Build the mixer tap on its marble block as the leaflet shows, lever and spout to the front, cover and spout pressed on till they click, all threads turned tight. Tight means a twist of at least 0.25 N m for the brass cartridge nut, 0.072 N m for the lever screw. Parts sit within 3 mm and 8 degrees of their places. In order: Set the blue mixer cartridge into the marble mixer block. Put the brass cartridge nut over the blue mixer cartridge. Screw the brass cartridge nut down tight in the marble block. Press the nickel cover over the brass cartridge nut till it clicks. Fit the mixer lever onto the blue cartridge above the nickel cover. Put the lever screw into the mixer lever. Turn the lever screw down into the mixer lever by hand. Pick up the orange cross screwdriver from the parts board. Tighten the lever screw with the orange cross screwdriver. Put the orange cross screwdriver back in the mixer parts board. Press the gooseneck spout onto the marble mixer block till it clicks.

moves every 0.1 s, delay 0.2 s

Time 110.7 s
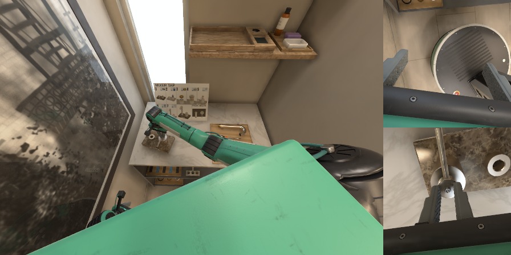C555 R450692370500600501401500511020e527632318 L432701266524592531594486468110e466642169 E477554

R502499500499446500500e508489517
R502499500500446500500
R501499500500446500500
R501499500499447500500
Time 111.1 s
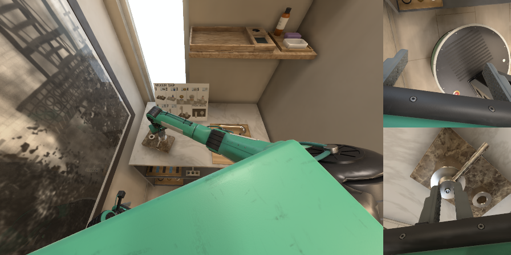C555 R450692371500600501426500433020e531628325 L432701266524592531594486468110e466642169 E477554

R501499500499446500500
R501500500500445500500
R500499500500446500500
R500498500500446500500
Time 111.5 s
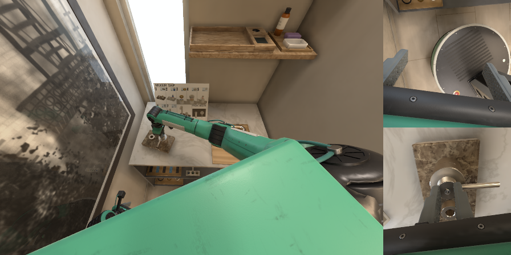C555 R450693371500600500500500400020e533624330 L432701266524592531594486468110e466642169 E477554

R500499500500446500500
R501499499500446500500
R500499500500446500500e500487511
R500499499500446500500
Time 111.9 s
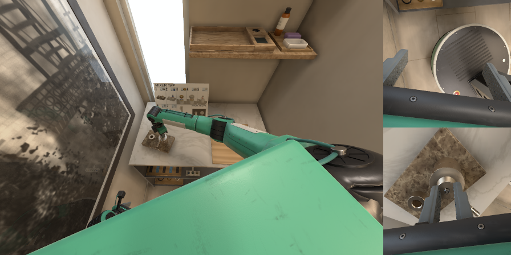C555 R450692371500600500581500441020e534620334 L432701266524592531594486468110e466642169 E477554

R500499500500446500500
R500499499500447500500
R499498499500446500500
R500499499500446500500
